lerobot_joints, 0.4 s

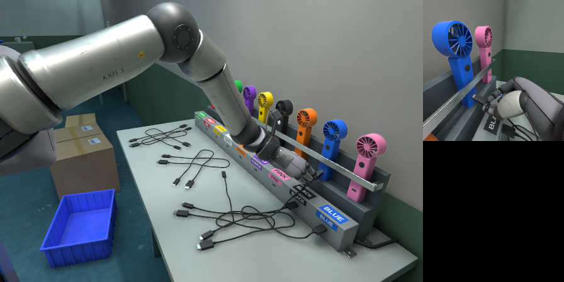R joints 116 -2 7 81 78 48 19, 658 -216 917, 75 -5 -66, -7 -100 0, 1, tips 13 29 105, 13 50 105, 5 36 63, -8 34 56. Torso joints 777. Base. Camera 170 -573 1269, 45 78 -43, 87 -49 1
{"j1.pos": 115.7, "j2.pos": -1.9, "j3.pos": 7.0, "j4.pos": 80.8, "j5.pos": 78.1, "j6.pos": 48.4, "j7.pos": 19.4, "grip.pos": 2, "thumb_x.pos": 12.6, "thumb_y.pos": 28.9, "thumb_z.pos": 104.6, "index_x.pos": 13.2, "index_y.pos": 49.6, "index_z.pos": 105.5, "middle_x.pos": 5.2, "middle_y.pos": 36.4, "middle_z.pos": 62.6, "ring_x.pos": -8.4, "ring_y.pos": 34.1, "ring_z.pos": 55.8, "t1.pos": 777.2, "forward.pos": 0.0, "left.pos": 0.0, "turn_left.pos": 0.0}

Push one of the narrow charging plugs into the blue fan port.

{"j1.pos": 115.9, "j2.pos": -1.7, "j3.pos": 7.1, "j4.pos": 80.4, "j5.pos": 78.5, "j6.pos": 48.4, "j7.pos": 18.7, "grip.pos": 2, "thumb_x.pos": 12.5, "thumb_y.pos": 29.6, "thumb_z.pos": 104.5, "index_x.pos": 13.1, "index_y.pos": 49.9, "index_z.pos": 105.5, "middle_x.pos": 5.2, "middle_y.pos": 36.3, "middle_z.pos": 62.7, "ring_x.pos": -8.4, "ring_y.pos": 33.7, "ring_z.pos": 55.5, "t1.pos": 777.2, "forward.pos": 0.1, "left.pos": 0.0, "turn_left.pos": 0.0}
